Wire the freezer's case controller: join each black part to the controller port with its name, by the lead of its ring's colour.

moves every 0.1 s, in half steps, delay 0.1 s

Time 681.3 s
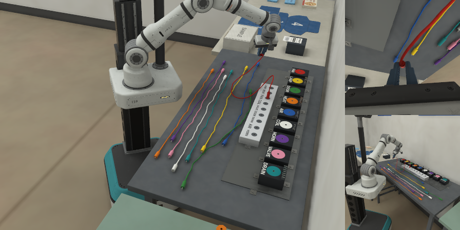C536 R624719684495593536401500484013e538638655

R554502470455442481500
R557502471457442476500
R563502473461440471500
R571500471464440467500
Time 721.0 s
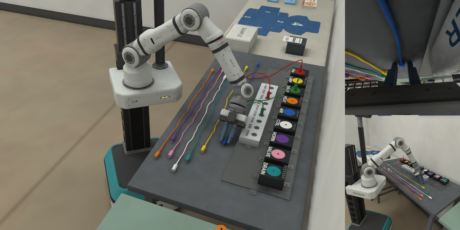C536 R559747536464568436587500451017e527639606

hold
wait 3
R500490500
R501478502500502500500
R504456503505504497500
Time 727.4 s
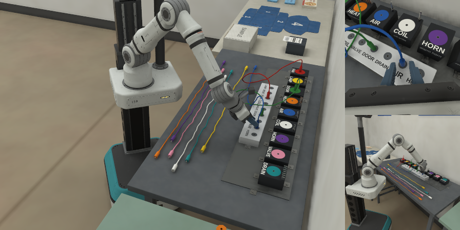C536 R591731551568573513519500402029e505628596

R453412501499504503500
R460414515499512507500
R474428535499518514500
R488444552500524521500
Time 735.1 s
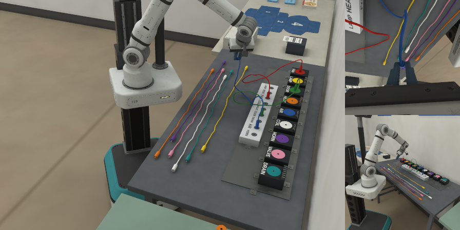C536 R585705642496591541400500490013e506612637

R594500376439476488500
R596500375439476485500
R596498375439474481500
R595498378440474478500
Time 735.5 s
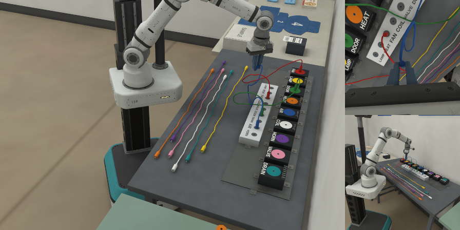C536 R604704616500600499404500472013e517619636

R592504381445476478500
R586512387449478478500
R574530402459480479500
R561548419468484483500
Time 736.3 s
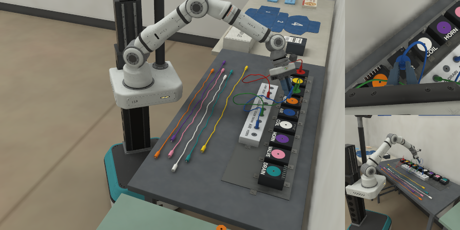C536 R633718578529582451414500449013e533634629

R508536489
R503520494
R501508497
R500502500
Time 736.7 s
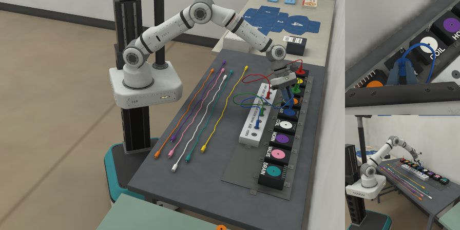C536 R634726575530581450414500449013e536639627

hold
hold
R500506500
R500512500
R500516500
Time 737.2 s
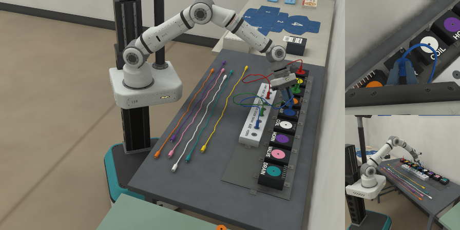C536 R635727574530581450414500449013e537639627

R500518500
R501520502
R501522502
R498522501
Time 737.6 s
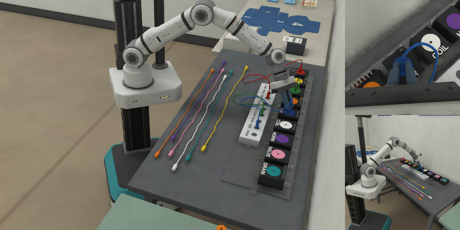C536 R635731574530581450414500449013e538641626

R500528500
R500530500
R500530500
hold
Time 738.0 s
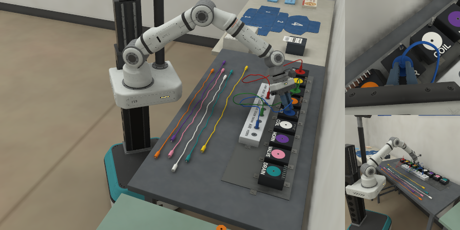C536 R635733575531580449414500449013e539642626

hold
R500520500
R500512500
R500504500
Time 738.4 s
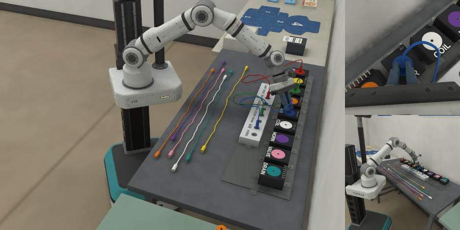C536 R635733575531580449414500449013e539642627

R500498500
R500496500
hold
hold
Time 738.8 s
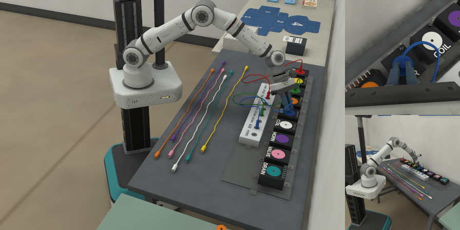C536 R635733574530581450414500449013e538642626

R500496500500500500517
hold
hold
hold
hold
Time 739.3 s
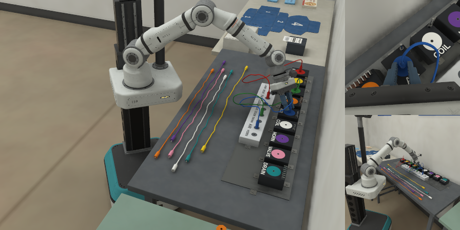C536 R635732574530581450414500449026e538642626

hold
R497496504
R495490507
R493476515
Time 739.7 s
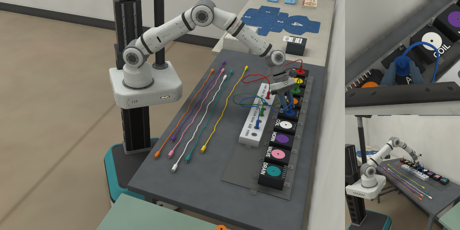C536 R635732575530581450414500449030e538641626

R486460524
R477438533
R467420543
R453416551504500503500
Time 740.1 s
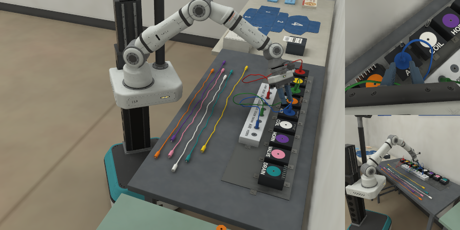C536 R632724579530581450414500449030e534635630

R436422558510500506500
R418438554516498509500
R402456551521496514500
R396472539526490518500
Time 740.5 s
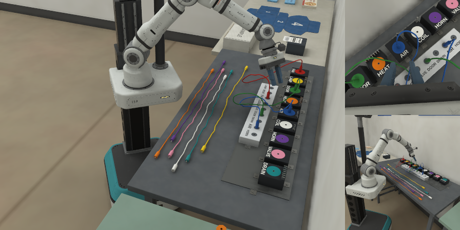C536 R618708591528585455414501448030e519621636

R395484521528480521500
R405492497529468523500
R418496474530458525500
R428498455528448530500
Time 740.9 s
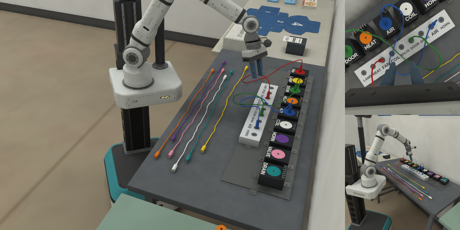C536 R597703596520595476423500436030e504611635

R434500442524440532500
R439500438521436534500
R439500435518436538500
R439498433512436539500
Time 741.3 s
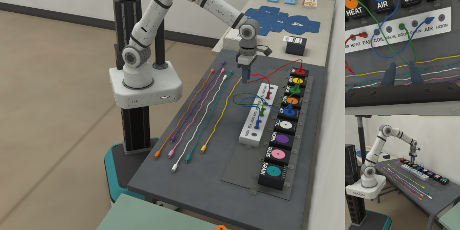C536 R582703585502600498456500410030e504613626

R439500433508436539500
R439498433502436542500
R440500432498434542500
R442506431493434541500
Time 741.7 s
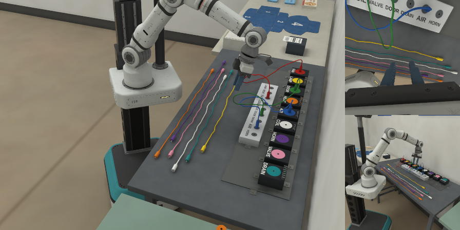C536 R569702571473596500502500400030e510619618

R440516432487434539500
R441532434482434537500
R443546433478434535500
R446560434474436532500
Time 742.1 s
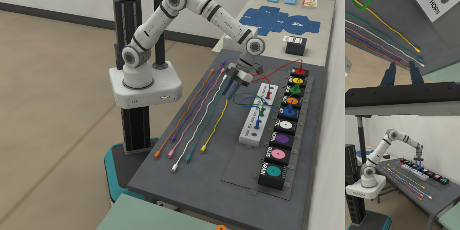C536 R556706556452584474548500412030e512621617

R448572437471438527500
R455582447473444522500
R465586460477454517500
R476582472482466510500
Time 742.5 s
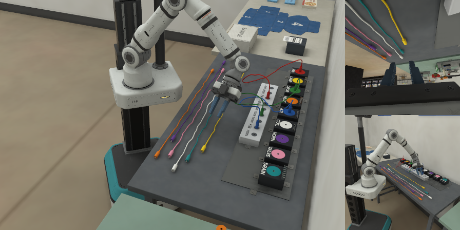C536 R545720543455566439580500441030e512621616

R486572483489478504500
R491554491495488503500
R496536497
R500520500
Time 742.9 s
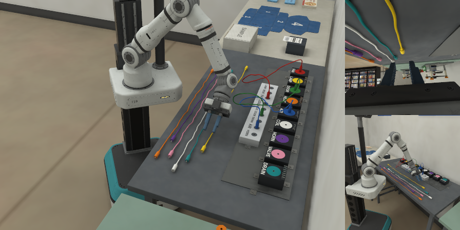C536 R541735538464557426590500456030e517627611

hold
hold
hold
R496504493500500500492
R491508484
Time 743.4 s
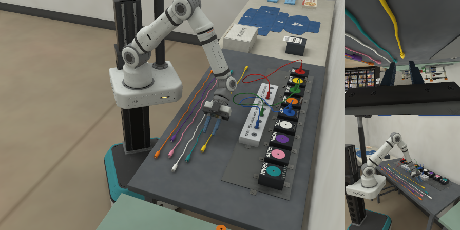C536 R541738538464557426590500456030e518628611

R485514472500498500500
R482518462499496498500
R480522459
R483522464500498500500
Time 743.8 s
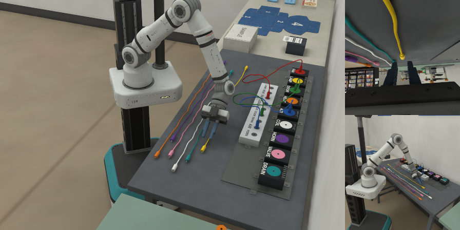C536 R538741533465557426590500457022e518630606

R488522477
R493522488
R496516493
R498510496
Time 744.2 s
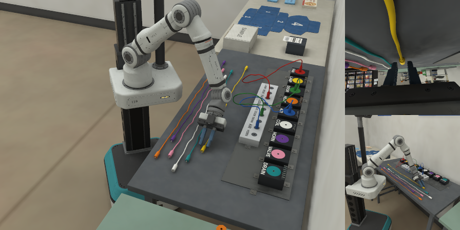C536 R536745527466557425591500458022e518633602

hold
R500502500
R500500500
hold
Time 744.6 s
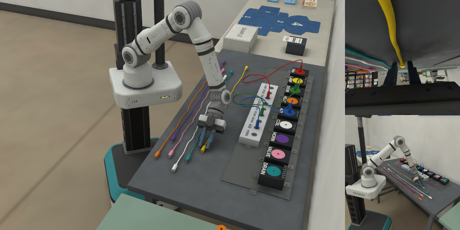C536 R535747526466557425591500458022e518635601

hold
hold
R500500500500500500479
hold
hold
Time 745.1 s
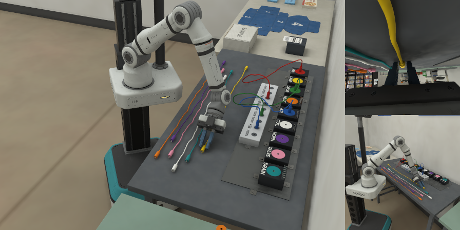C536 R535747526466557425591500458014e518634601

hold
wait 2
R500490500
R501478502502500499500
R508464510504504498500
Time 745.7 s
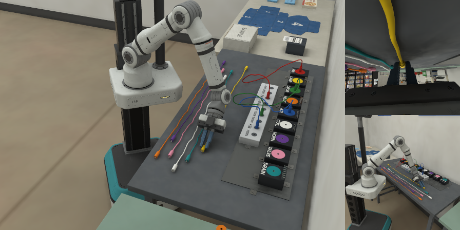C536 R536746526466557425591500458012e518634601

R513450520507510496500
R528434535512518493500
R538424550518526490500
R553420567524534485500
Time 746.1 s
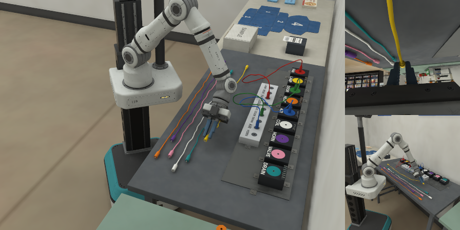C536 R540734532461564433586500450012e515628607

R562422580528540480500
R569424588528544476500
R573430592526548472500
R576442597527550470500
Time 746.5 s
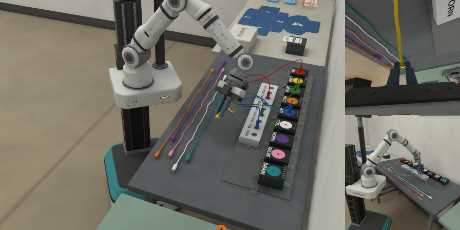C536 R553717549457581459568499427012e512622615

R579454603525550466500
R582472608522554461500
R586486612518556458500
R589494613515556456500
